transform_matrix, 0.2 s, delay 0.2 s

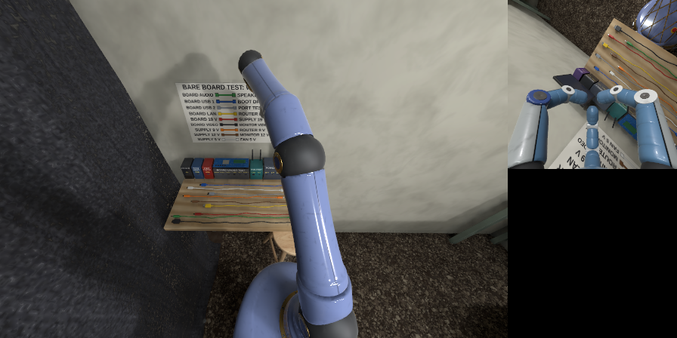R 578 38 378, 3 -48 -88, -3 88 -48, 17, tips 0 -17 133, 14 8 132, -14 9 132. Base. Head 0 44. Camera 22 151 720, 72 0 -69, 0 -100 0
matrix: -0.999 -0.034 0.026 0.578 -0.042 0.878 -0.477 0.038 -0.007 -0.477 -0.879 0.378; gripper: 0.017; thumb: 0.000 -0.017 0.133; index: 0.014 0.008 0.132; middle: -0.014 0.009 0.132
base: 0.000 0.000 0.000
head: -0.001 0.767

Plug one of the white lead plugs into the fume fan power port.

matrix: -0.999 -0.036 0.033 0.590 -0.048 0.860 -0.509 0.042 -0.010 -0.510 -0.860 0.367; thumb: 0.000 -0.016 0.133; index: 0.015 0.008 0.132; middle: -0.014 0.009 0.133
